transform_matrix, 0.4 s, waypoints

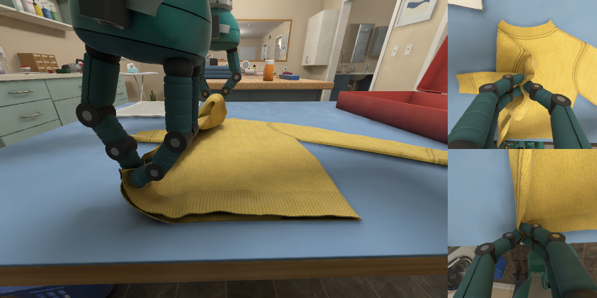R 331 75 52, 0 20 -98, -11 -97 -20, 0, tips 0 -8 146, 12 3 147, -12 4 147. L 578 16 79, -1 1 -100, 0 -100 -1, 0, tips 0 9 145, 12 -5 147, -12 -5 147. Base. Head 0 24. Camera 186 0 131, 91 0 -41, 0 -100 0
right matrix: 0.994 -0.111 0.000 0.331 -0.109 -0.974 0.199 0.075 -0.022 -0.198 -0.980 0.052; gripper: 0.000; thumb: 0.000 -0.008 0.146; index: 0.012 0.003 0.147; middle: -0.012 0.004 0.147
left matrix: 1.000 0.000 -0.006 0.578 0.001 -1.000 0.009 0.016 -0.006 -0.009 -1.000 0.079; gripper: 0.000; thumb: 0.000 0.009 0.145; index: 0.012 -0.005 0.147; middle: -0.012 -0.005 0.147
base: 0.000 0.000 0.000
head: 0.000 0.419

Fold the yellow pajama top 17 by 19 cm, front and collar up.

right matrix: 0.995 -0.099 -0.003 0.328 -0.094 -0.950 0.297 0.056 -0.032 -0.296 -0.955 0.046; thumb: 0.000 0.014 0.133; index: 0.012 -0.014 0.138; middle: -0.012 -0.011 0.138
left matrix: 1.000 -0.030 -0.006 0.578 -0.030 -0.999 0.009 0.003 -0.006 -0.009 -1.000 0.060; thumb: 0.000 -0.013 0.133; index: 0.012 0.014 0.137; middle: -0.012 0.011 0.138
head: -0.001 0.418
